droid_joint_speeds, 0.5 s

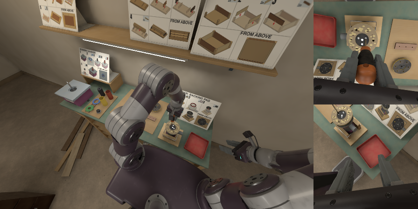R joints 41 7 24 130 62 41 29, 325 -247 376, 33 47 -82, 81 -58 -1, 50. L joints -17 15 32 101 0 31 8, 402 82 332, 1 -1 -100, 16 99 0, 33. Torso joints 969. Base. Camera 10 30 977, 55 25 -80, 42 -91 0

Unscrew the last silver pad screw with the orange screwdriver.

[0.00, 0.00, 0.00, 0.00, 0.00, 0.00, 0.00, 0.47, 0.00, 0.00, 0.00, 0.00, -0.01, 0.00, -2.07, 1.00, 0.000, 0.000, 0.000, 0.000]
